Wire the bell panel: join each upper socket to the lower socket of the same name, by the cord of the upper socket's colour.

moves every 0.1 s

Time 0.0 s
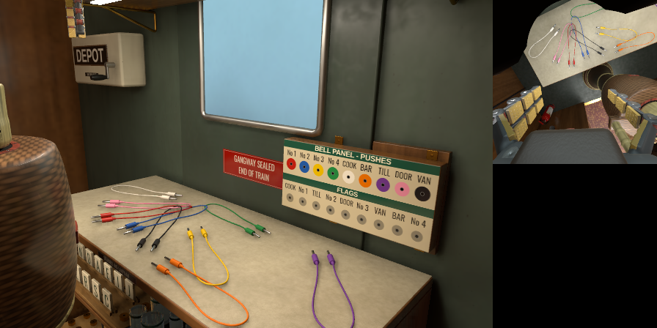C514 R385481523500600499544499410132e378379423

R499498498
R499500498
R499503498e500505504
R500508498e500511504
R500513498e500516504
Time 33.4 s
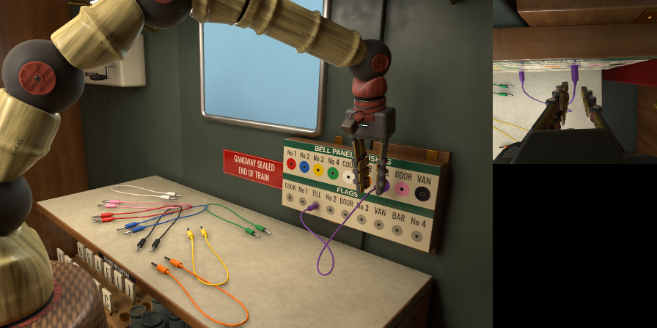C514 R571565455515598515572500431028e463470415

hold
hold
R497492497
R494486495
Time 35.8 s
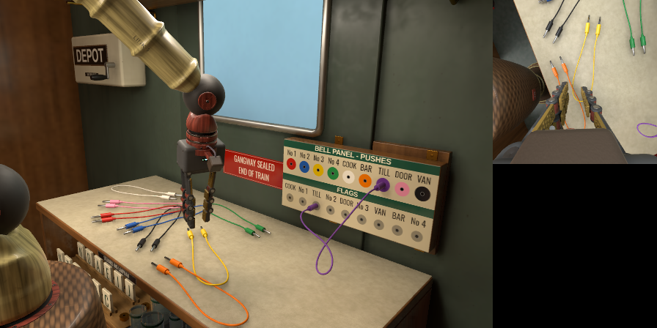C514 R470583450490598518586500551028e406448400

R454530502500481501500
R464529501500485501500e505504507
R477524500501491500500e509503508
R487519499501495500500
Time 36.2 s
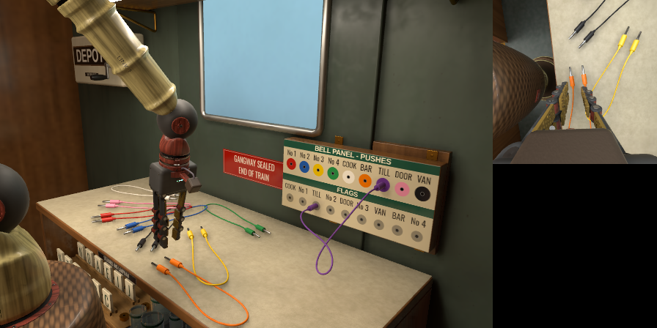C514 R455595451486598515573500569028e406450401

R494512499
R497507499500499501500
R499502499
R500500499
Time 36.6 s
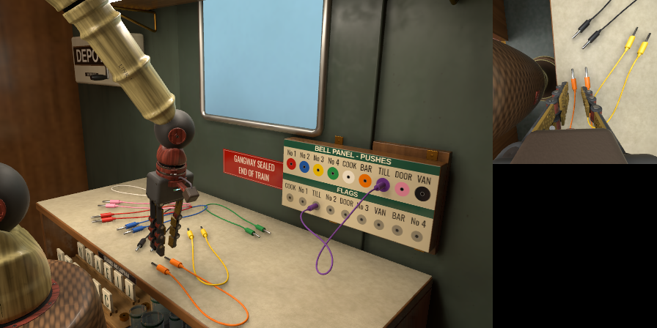C514 R453599451485598514571501570028e408451403

hold
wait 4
R500498498
hold
hold
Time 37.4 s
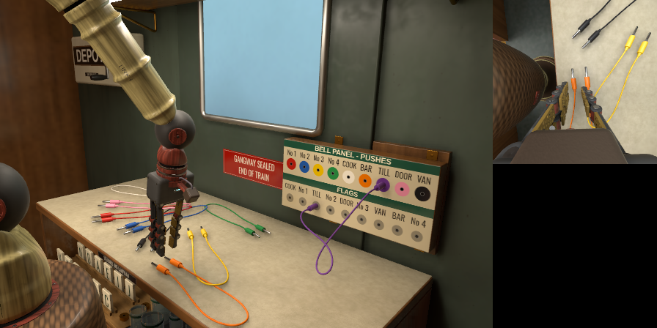C514 R453599451485598515571501570028e409451403

hold
R499502498500497500500
R498507498500495499500
R498516498500495499500
R499523498500496500500
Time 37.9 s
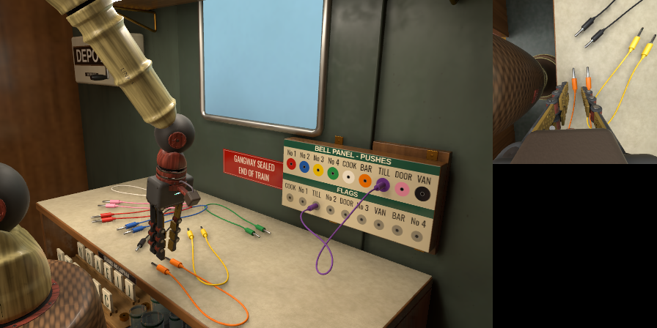C514 R453602451485598514568500574028e411452405

R499526498501497500500
R500525499
R499520498
R499516498500500499500
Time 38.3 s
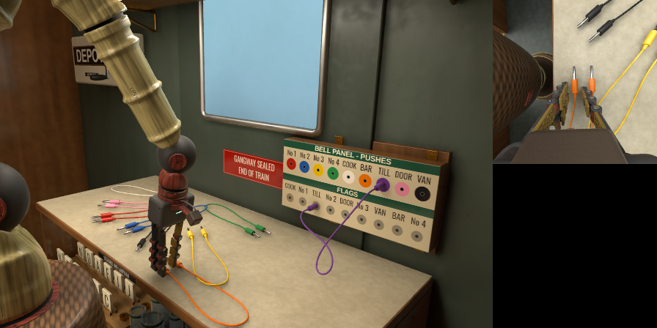C514 R453613451484598514566500576028e418456410

R500509499
R500504499
R500505499501500500472
R500504499501500500500
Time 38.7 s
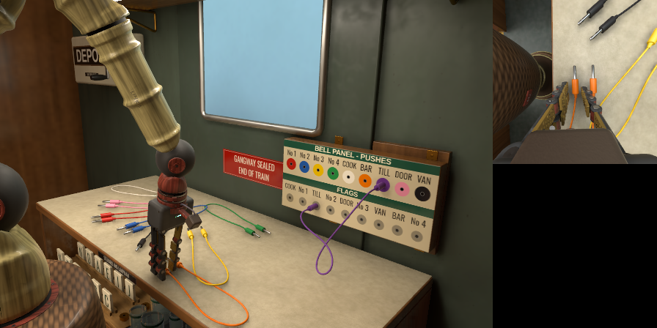C514 R453614451484598513566500576028e419457411

hold
hold
hold
hold
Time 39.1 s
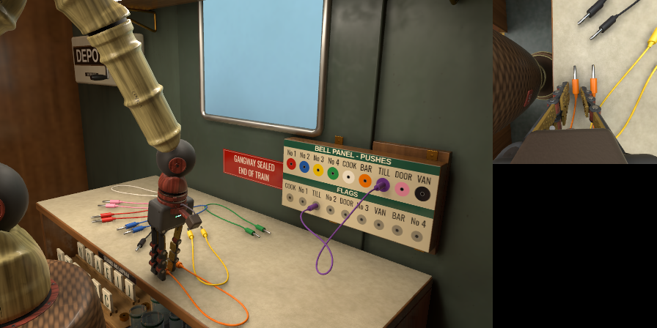C514 R452614450484598512566501575023e420457411

R501504501
hold
hold
hold
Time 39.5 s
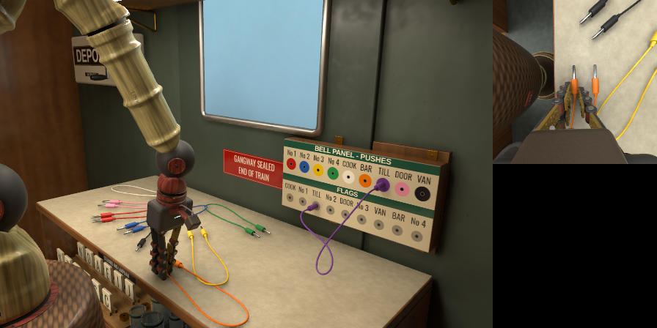C514 R452615450484598512566502575014e420457411

hold
hold
R501493500501500499500
R501482497500501500500
R502465492500503500500
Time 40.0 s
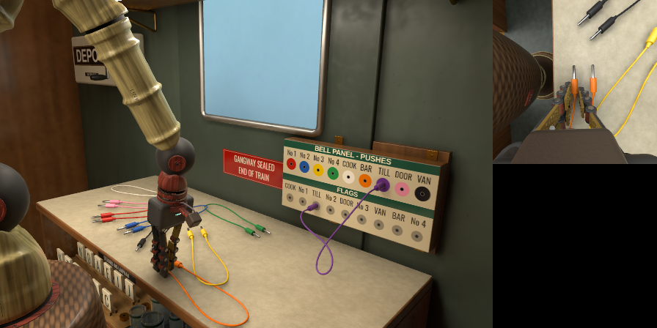C514 R453612450484598513566501575014e417456409

R506451487500505500500
R515443481500509500500
R524443476500512501500
R534448472500516501500
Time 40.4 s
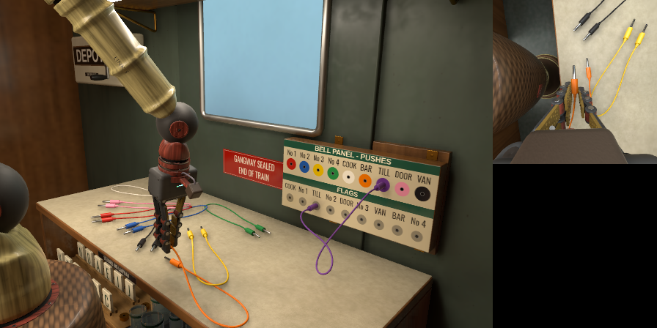C514 R458592444486598515574500567014e404449399

R540453471499519501500
R544459471499520500500
R548462472499521500500
R551466474499522500500
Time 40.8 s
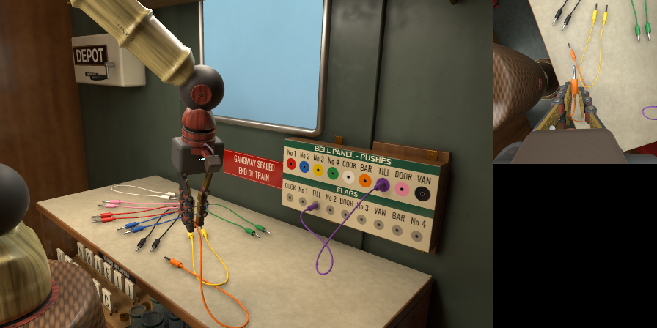C514 R475575433490598519589501545014e401446395

R554469477499523500500
R557473481499523499500
R558476484499523499500
R559479488500523499500
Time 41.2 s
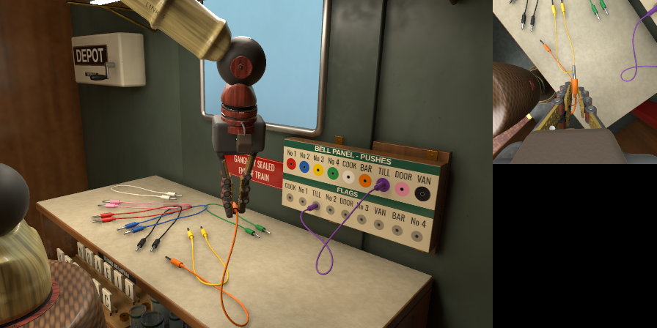C514 R498565426496598520599501515014e410446396

R560480492500523499500
R561482496500523499500
R562483500500523499500
R562485504500523499500
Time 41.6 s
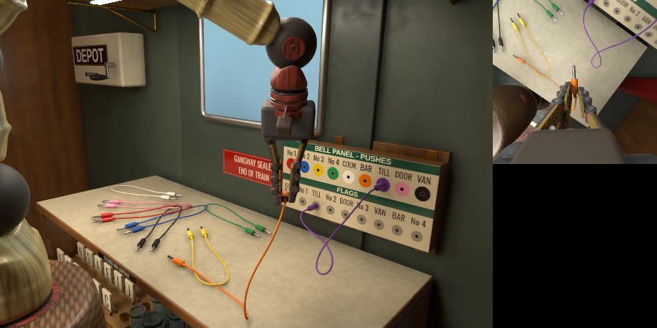C514 R522558424502598521599501484014e425448397

R562486507500522499500
R562489511500521499500
R562490514500521498500
R562493518500521498500
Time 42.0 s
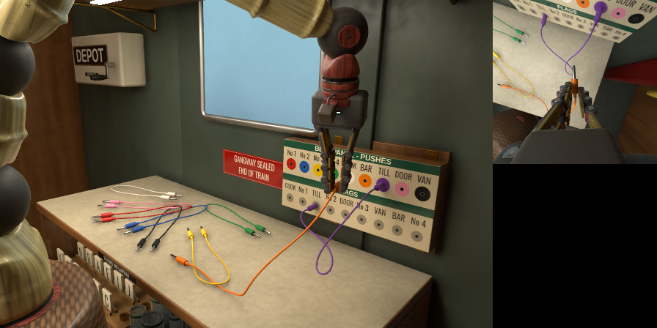C514 R548554428508598518590501455014e443454401

R560495521500520498500
R555501522500518499500
R547507521500515499500
R533513517501510498500
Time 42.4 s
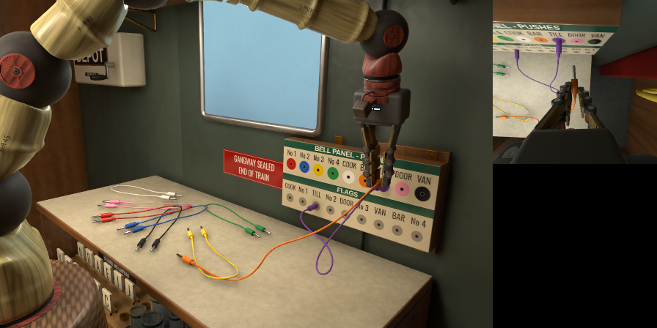C514 R571555436512598515576501435014e460465406

R519518511501506498500
R507526505
R501537502500501499500
R500550502
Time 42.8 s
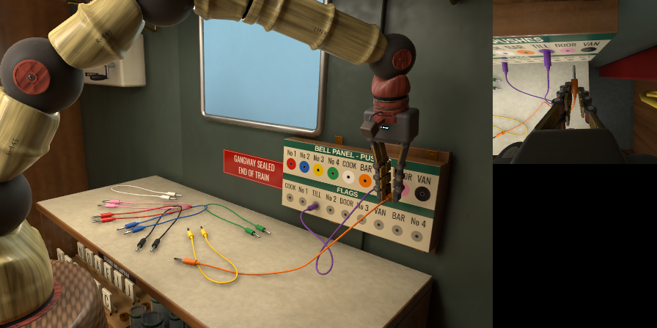C514 R576566439514598515572500431014e466470408

R501555503
R501550505
R500539507
R500524509
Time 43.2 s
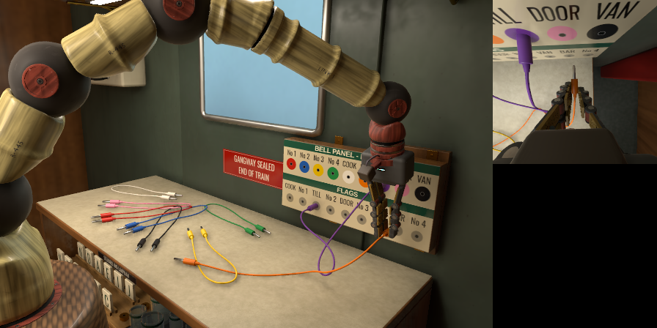C514 R577586441514598515572500431014e471477410

R500514509
R502506508
R502502506
R501500504
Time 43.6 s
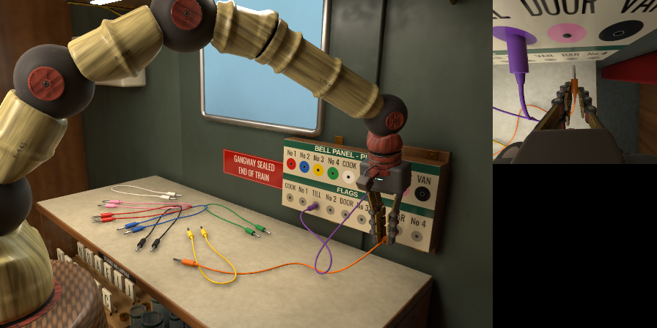C514 R578591444515598515572500431014e473479412

hold
hold
hold
hold
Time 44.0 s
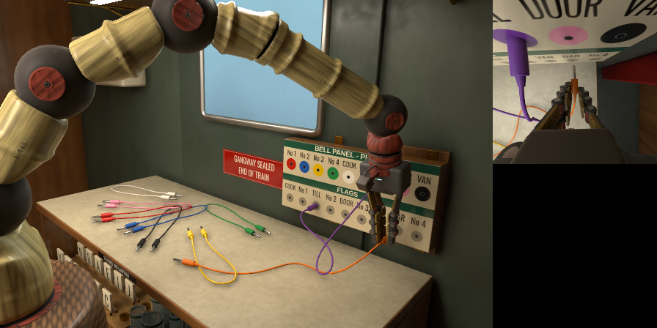C514 R578591445515598515572500431014e473480412

R499499500
R498499501
hold
hold
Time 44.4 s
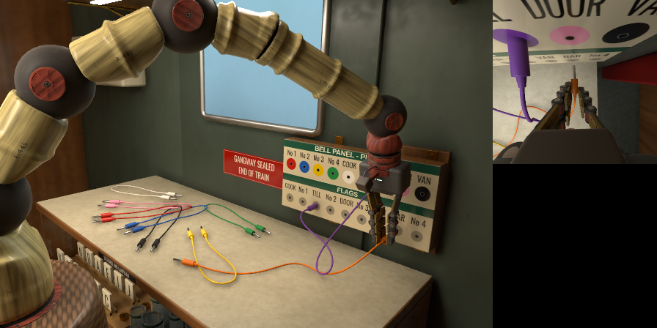C514 R578591445515598515572500431014e473480412

hold
hold
R499497501499500501500
R499497503
R501497504499499501500
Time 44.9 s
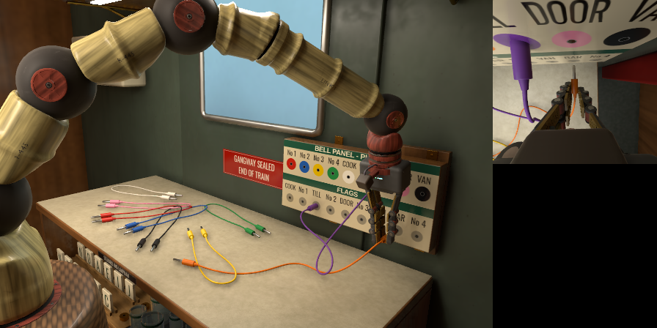C514 R578591446514598514572500431014e474480413

R503498504
R504498505
R504499506
R504498505
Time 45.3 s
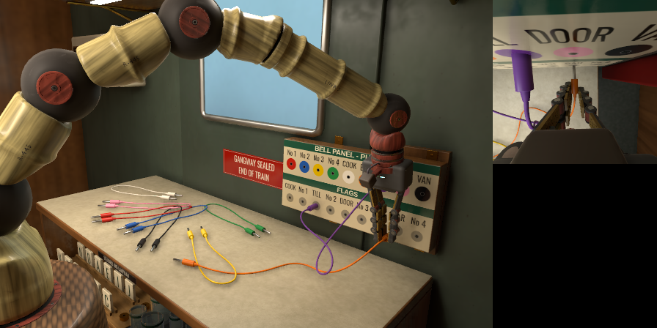C514 R580591448513598513572500431014e475482414

R504498505
hold
hold
hold
R500497501
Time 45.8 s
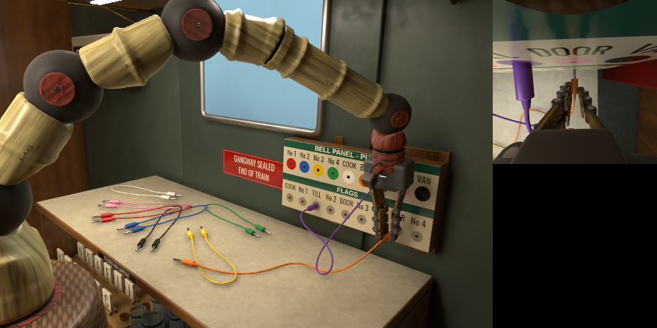C514 R581591449513598514572500431014e476483415

R502496503
R504495506
R506496508
R508496510
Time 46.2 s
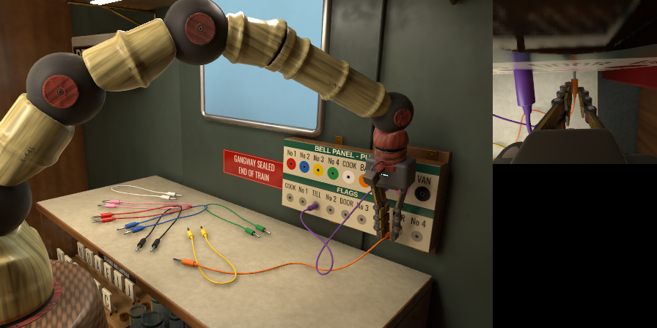C514 R582590450512598513572500431014e478485416

R509496510
R509496511
R510497512
R510497512
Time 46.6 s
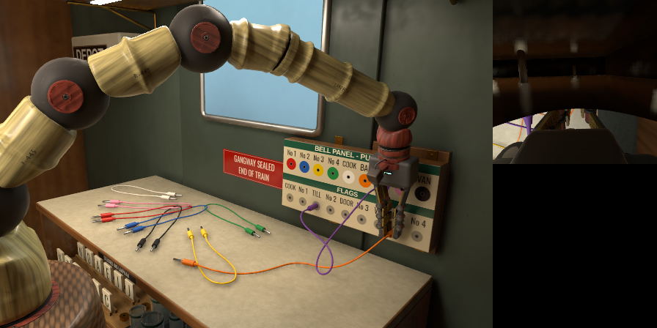C514 R584590452511599512573500431014e480488417

R508497510
hold
hold
R503497505
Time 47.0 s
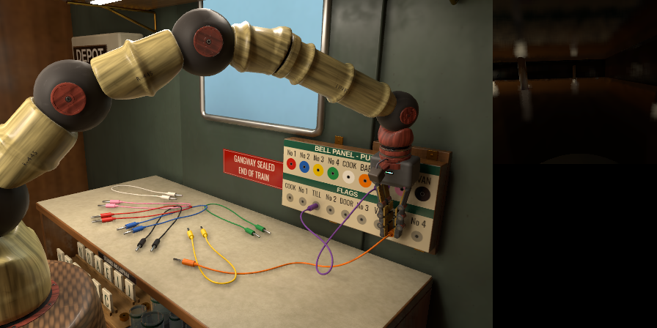C514 R585590452511599512573500431014e481489418

R500498502
R499498501
R498498500
R497498500
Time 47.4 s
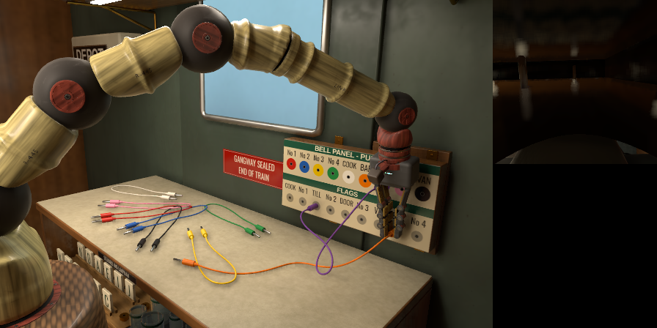C514 R585590452512598513573500431014e480487417

hold
hold
R498498500501500500514
hold
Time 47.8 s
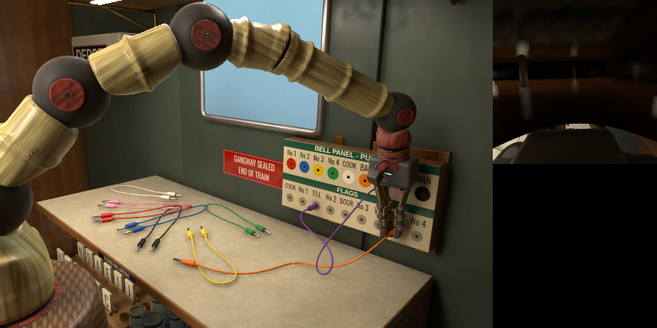C514 R585590452513598514573500431014e479486417

hold
hold
hold
R498498500
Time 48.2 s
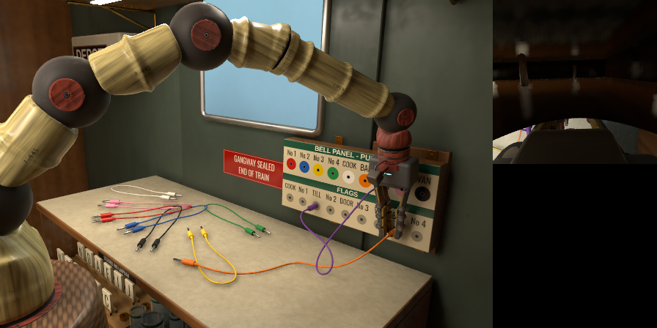C514 R584590452513598514573500431021e479486417

hold
R499498500
hold
R498495498
R496493496
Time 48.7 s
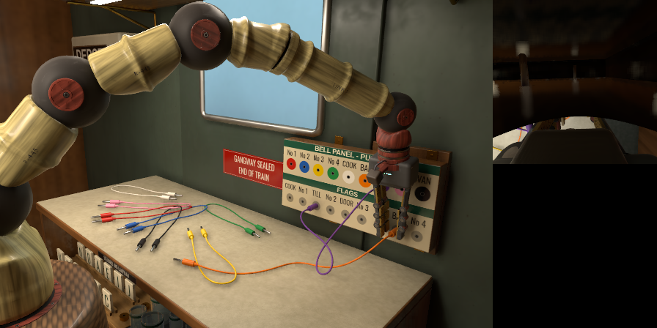C514 R584590452513598514573501431028e479486417

R490488489
R482484482
R476478476
R474472474500500499500
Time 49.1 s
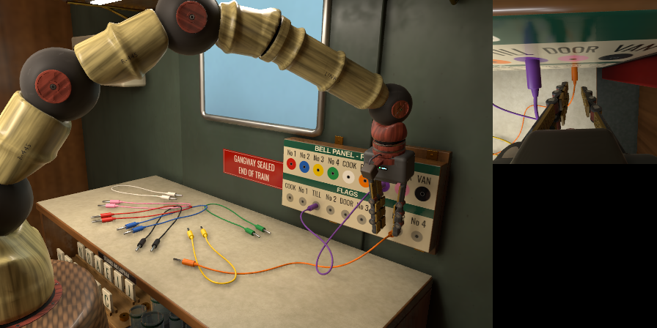C514 R578585446513598514573500431028e473479413

R479461479
R486453487
R493452494
R495458498500499501500
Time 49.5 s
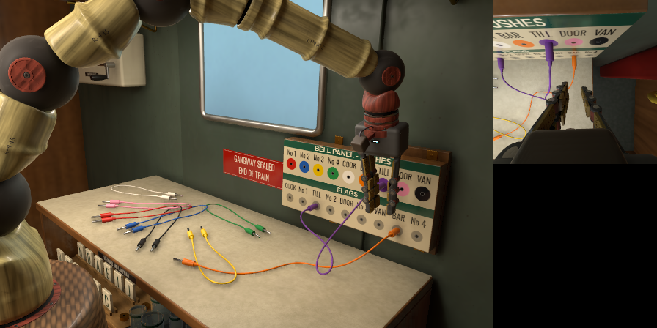C514 R572568440514598515573500431028e464469409

R492464501500498500500
R484471505500496500500
R469479514500492500500
R455486523500488500500
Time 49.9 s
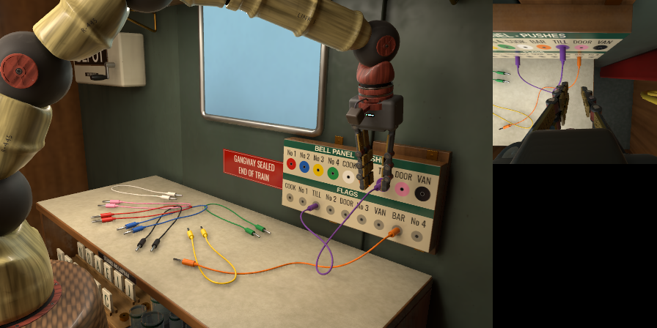C514 R567557442513598516576500436028e457463408

R445495531500485500500
R440501535500483500500
R439508537500482501500
R440512536500482501500
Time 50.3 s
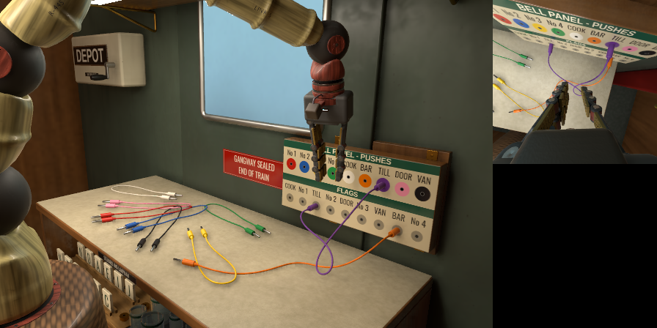C514 R544557455510598518589499454028e442456410

R441516536500482501500
R441518535501482501500
R441520535501482501500
R442522535501482501500
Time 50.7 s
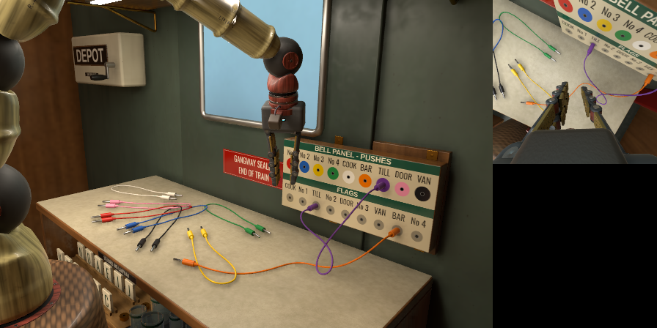C514 R520564470505598520597499477028e431453412

R443523535500483501500
R444525535500483501500
R444527534501483501500
R444529534501483501500
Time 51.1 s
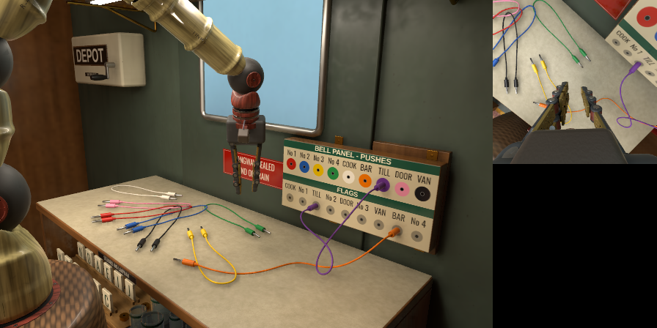C514 R498575484500598520600499501028e425452416

R446531532501484501500
R450533531501485500500
R457534526501487501500
R466532521501490501500
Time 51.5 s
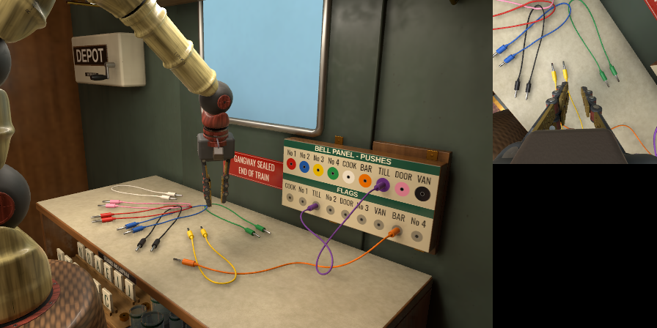C514 R477588497496598520598500522028e422455423

R478527513501493501500
R488520507501496500500
R494513503
R498508501
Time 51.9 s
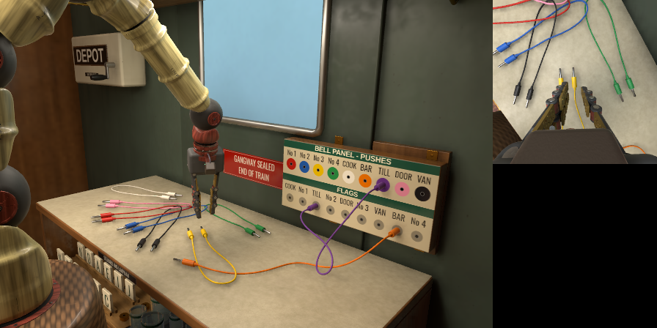C514 R471598501494598520596500528028e424458428

hold
R500501499
hold
hold
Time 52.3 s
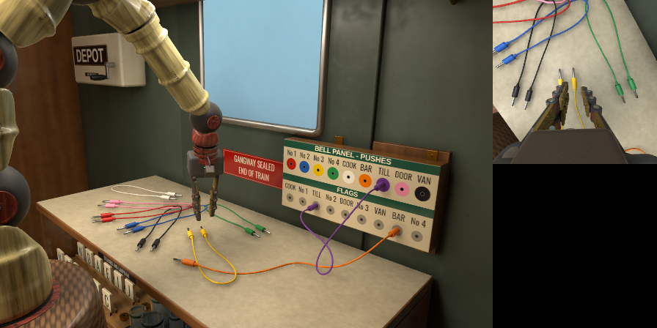C514 R471599501494598520596500528028e424459429

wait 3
R500498498
hold
R500498498
hold
hold
R499502499500498500500
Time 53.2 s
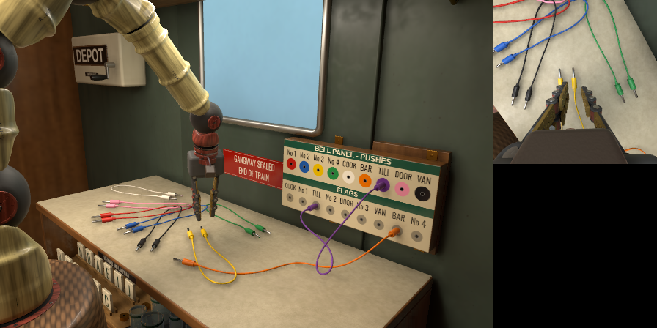C514 R471599501494598520596500528028e425459429

R499507499500497500500
R499516500500497500500
R499522500500498500500
R499526499
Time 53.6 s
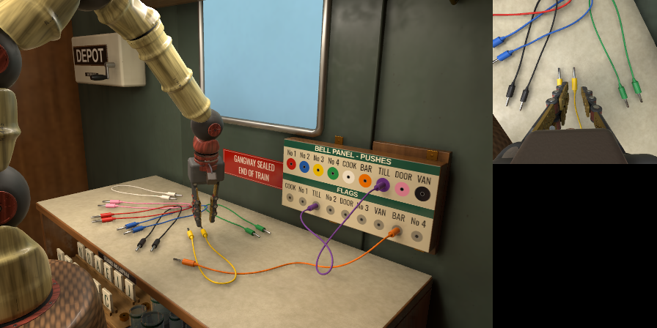C514 R471605501493598519595500532028e427462432

R499524499
R499520498
R499514498
R500508498
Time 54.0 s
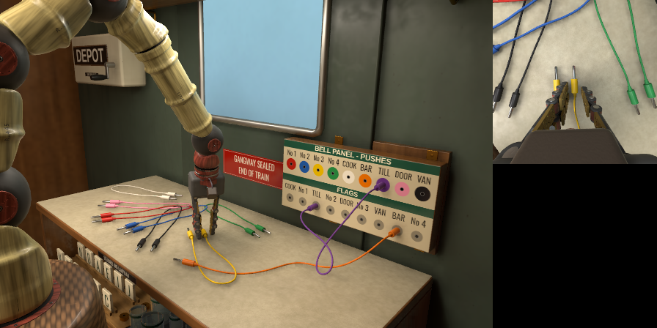C514 R471614501493598519595500532028e430466436

R500504499
R500503499500500500472
hold
hold
